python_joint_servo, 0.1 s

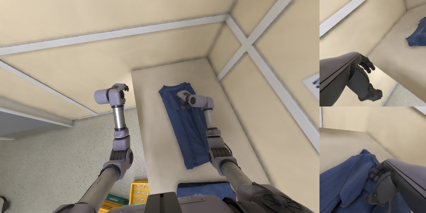R joints 12 13 82 -148 59 154, 542 -196 34, 0 6 -100, 94 35 3, 46, tips 15 16 124, 23 77 125, 5 78 125, -14 78 122, -35 78 109. L joints 21 -7 95 4 -77 -15, 591 197 133, 5 -2 -100, -96 27 -5, 58, tips 15 -10 124, 24 -83 125, 5 -83 125, -14 -83 122, -36 -84 110. Torso joints 595. Base. Camera 216 -6 802, 36 -4 -93, -11 -99 0
right.servo_j([0.206, 0.227, 1.425, -2.591, 1.038, 2.690])
right.gripper.move(0.046)
right.move_thumb(0.015, 0.016, 0.124)
right.move_index(0.023, 0.077, 0.125)
right.move_middle(0.005, 0.078, 0.125)
right.move_ring(-0.014, 0.078, 0.122)
right.move_little(-0.035, 0.078, 0.109)
left.servo_j([0.358, -0.119, 1.655, 0.064, -1.338, -0.261])
left.gripper.move(0.058)
left.move_thumb(0.015, -0.010, 0.124)
left.move_index(0.024, -0.083, 0.125)
left.move_middle(0.005, -0.083, 0.125)
left.move_ring(-0.014, -0.083, 0.122)
left.move_little(-0.036, -0.084, 0.110)
torso.move(0.595)
base.move(0.000, 0.000, 0.000)

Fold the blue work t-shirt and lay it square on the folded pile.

right.servo_j([0.201, 0.216, 1.400, -2.598, 1.008, 2.679])
left.move_middle(0.005, -0.084, 0.126)
left.move_ring(-0.014, -0.084, 0.122)
